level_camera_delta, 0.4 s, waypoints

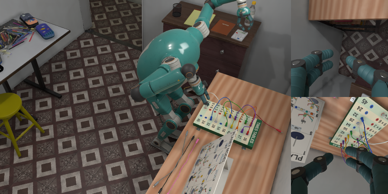R 329 1113 1049, 50 86 -4, -1 5 100, 21, tips 0 -20 145, 12 18 146, -12 19 147. L 713 1115 1753, 30 86 -41, -81 45 38, 22, tips 0 20 145, 12 -19 146, -12 -19 147. Base. Camera 2193, 0 72 69, 100 0 0

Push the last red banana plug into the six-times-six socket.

R499500500500500500499t500501500i500500500m500500500 L500500500500500500499t500500501i500501500m500500500 B479550501
